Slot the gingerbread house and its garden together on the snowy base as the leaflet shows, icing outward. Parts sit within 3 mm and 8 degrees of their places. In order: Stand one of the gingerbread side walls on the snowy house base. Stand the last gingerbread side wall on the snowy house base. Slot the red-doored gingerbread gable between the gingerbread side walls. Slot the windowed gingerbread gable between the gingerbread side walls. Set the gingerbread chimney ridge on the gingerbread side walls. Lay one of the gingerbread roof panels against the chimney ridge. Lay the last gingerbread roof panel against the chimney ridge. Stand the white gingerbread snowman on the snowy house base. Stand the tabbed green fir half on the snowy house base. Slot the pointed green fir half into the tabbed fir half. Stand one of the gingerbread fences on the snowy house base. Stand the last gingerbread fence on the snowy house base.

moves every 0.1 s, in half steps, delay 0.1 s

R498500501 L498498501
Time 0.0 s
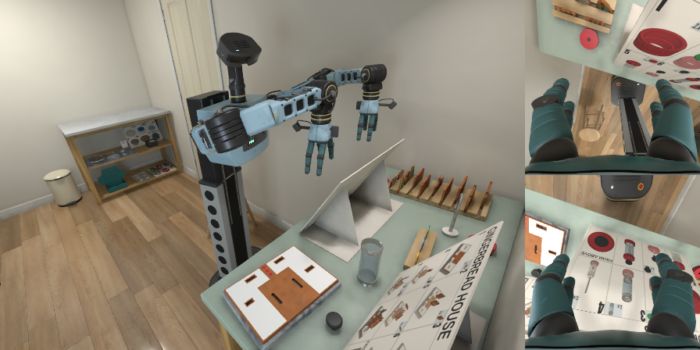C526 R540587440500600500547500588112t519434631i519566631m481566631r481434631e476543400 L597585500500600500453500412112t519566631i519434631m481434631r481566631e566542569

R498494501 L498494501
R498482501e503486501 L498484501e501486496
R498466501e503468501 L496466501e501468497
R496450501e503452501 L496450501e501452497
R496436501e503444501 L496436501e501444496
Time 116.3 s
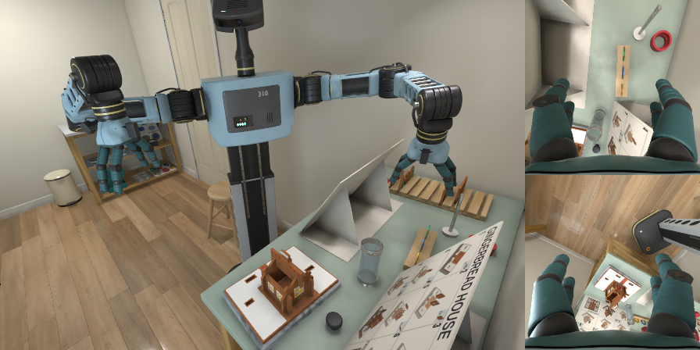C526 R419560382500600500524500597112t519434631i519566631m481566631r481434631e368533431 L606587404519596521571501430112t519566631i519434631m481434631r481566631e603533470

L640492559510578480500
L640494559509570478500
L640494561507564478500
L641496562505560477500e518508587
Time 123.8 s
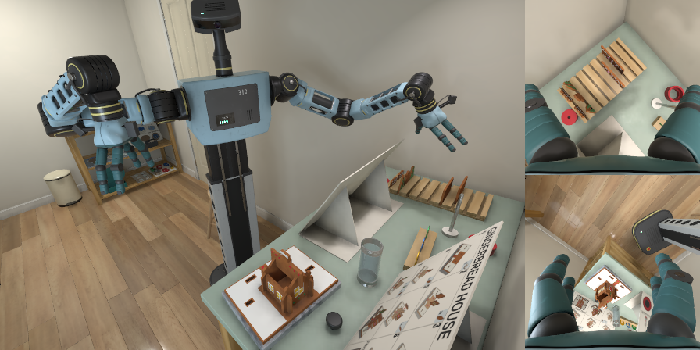C526 R418560381500600500507500600112t519434631i519566631m481566631r481434631e359533421 L649585467552585504507500400112t519595613i519405613m481406613r481594613e578569521

hold
L505506502501508502500t500494504i500506504m500505504r500495504e505490509
L516516503499520504500e508480523
L538540506501544508500m500505504r500495504e510468541
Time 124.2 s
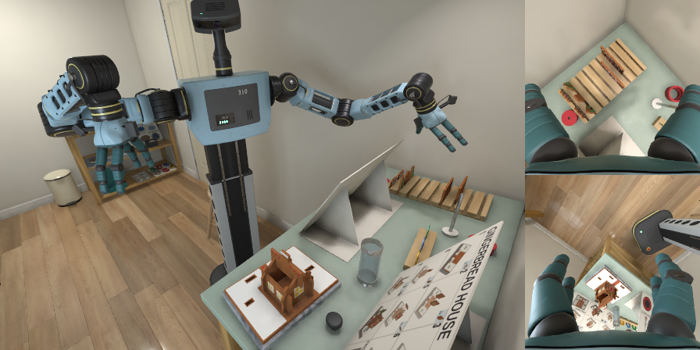C526 R418560381500600500507500600112t519434631i519566631m481566631r481434631e359533421 L650586467552586502503501400112t519590616i519409616m481409615r481591615e579568523

L558562509500568506500t499500500i500501500m500501500r500499500
L569584509497586497500t500497502i500504503m500505504r500495504
L570598507490594482500t500499501i500501501m500503502r500497502
L563606505478588463500t500497502i500504503m500503502r500497502e469542549
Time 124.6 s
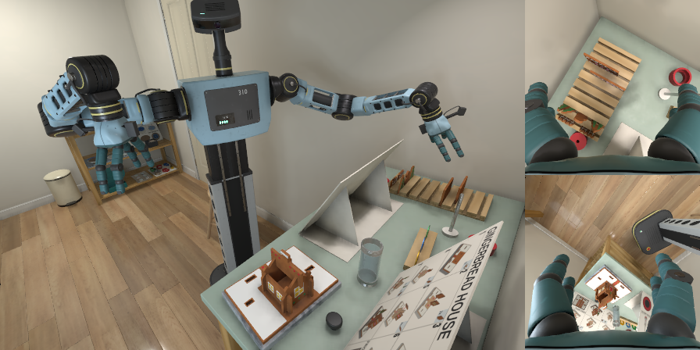C526 R418560382500600500507500600112t519434631i519566631m481566631r481434631e359533421 L660599467547586479460500408112t519587619i519414619m481413618r481587618e579566530

L553610505467574450500t500501500i500499500m500499499r500501499e455564541
L539604507458550443500t500498502i500504503m500502502r500498502e445580530
L527596511455528444500t500500499i500499499m500500499r500500499e443582512
L517580513460510453500e446576496
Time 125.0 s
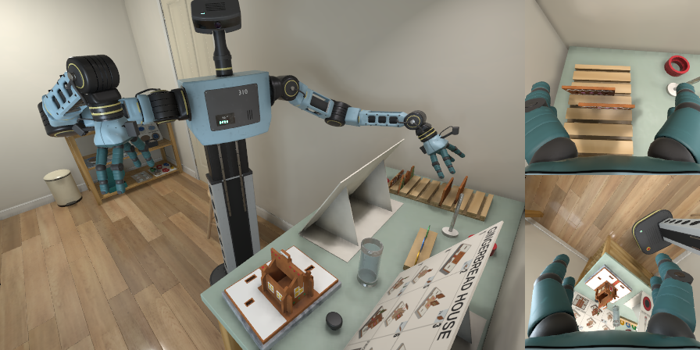C526 R418560382500600500507500600112t519434631i519566631m481566631r481434631e359533421 L668616466555563445430499429112t519586620i519416621m481414619r481586619e572577535

L508566512468500463500t500501499m500499499r500501499
L503546509478494474500
L500530506486494484500i500499499
L499516504
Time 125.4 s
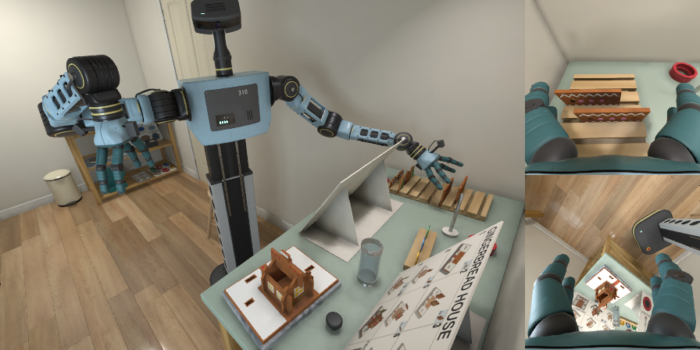C526 R418560381500600500507500600112t519434631i519566631m481566631r481434631e359533421 L670625467565544438430500428112t519587619i519414619m481413618r481587618e565585532

hold
hold
L498498501
hold
hold
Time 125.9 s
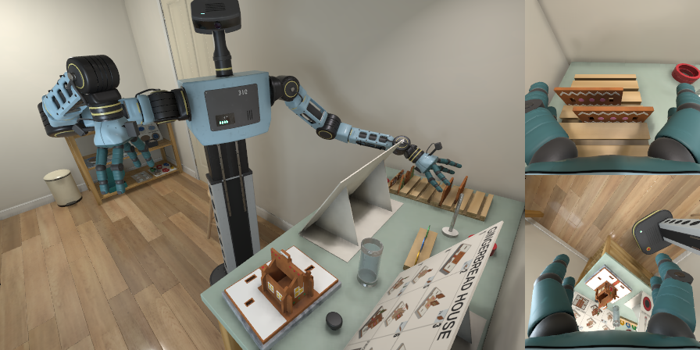C526 R418560381500600500507500600112t519434631i519566631m481566631r481434631e359533421 L670626467566542438431500428112t519587619i519413618m481413618r481587618e565586532

hold
L498518501
L498538501
L498554501
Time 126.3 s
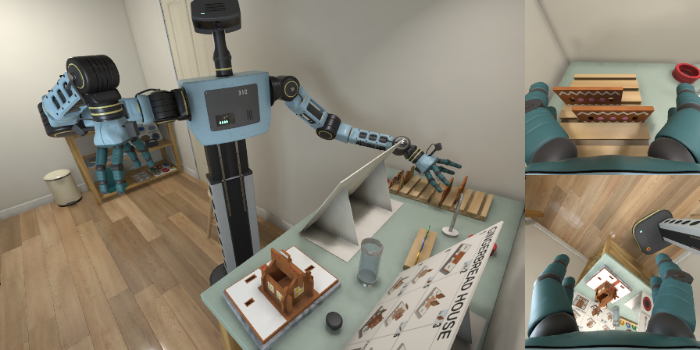C526 R418560382500600500507500600112t519434631i519566631m481566631r481434631e359533421 L670629467566542437431500428112t519587619i519413618m481413618r481587618e565587530

L498556501
L498548501500498500500
L498534501
L496520501
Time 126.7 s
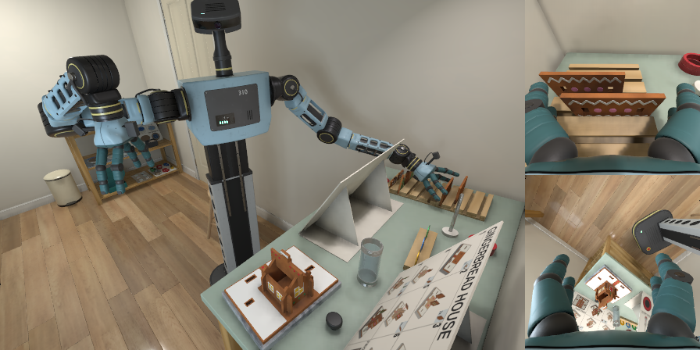C526 R418560381500600500507500600112t519434631i519566631m481566631r481434631e359533421 L670637467566542438431500428112t519587619i519413618m481413618r481587618e564588523

hold
hold
Lt500494503i500507504m500506504r500494504
Lt500488507i500513508m500512508r500488508
